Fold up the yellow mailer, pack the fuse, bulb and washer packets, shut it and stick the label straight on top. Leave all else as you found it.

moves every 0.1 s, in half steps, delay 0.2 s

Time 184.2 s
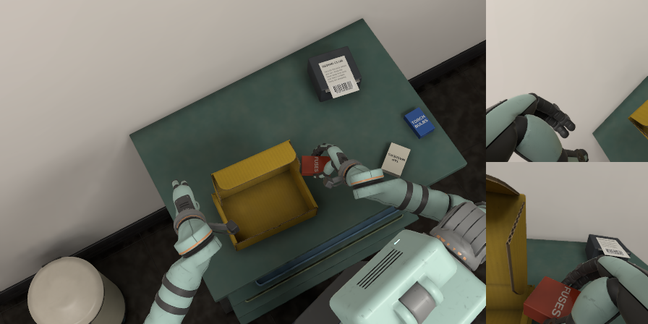C569 R527897392443582499498499600042t513512604i518566605m504567605e624879352 L452844362491595530541531414026t513480604i517441605m504441605e438843268

R433498429497480500500e445524495
R415498442500482500500e425524502
R410496451500482500500e417522506
R408496453498482501500e416516510
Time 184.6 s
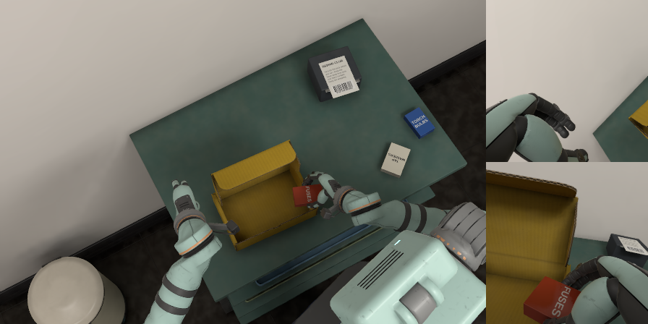C569 R514897376444582491483499599042t513512604i518566605m504567605e614883350 L452844362491595530541531414026t513480604i517441605m504441605e438843268

R409496460498482501500
R409496489500480500500
R414502517500482500500
R437528528498484501500e457482551
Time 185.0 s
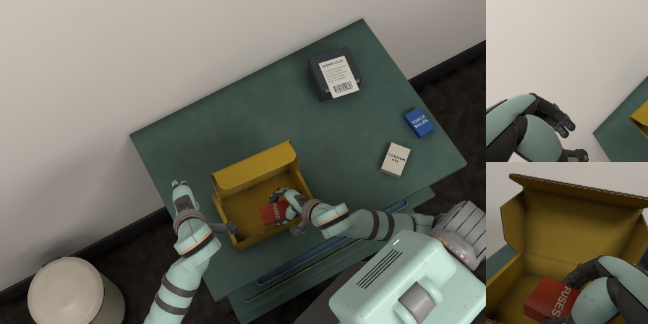C569 R496897369445582484471500596042t513512604i518566605m504567605e595886354 L452844362491595530541531414026t513480604i517441605m504441605e438843268

R463556527500488503500e486484544
R486572517501492502500e502490527
R500576506500494500500
R504560502
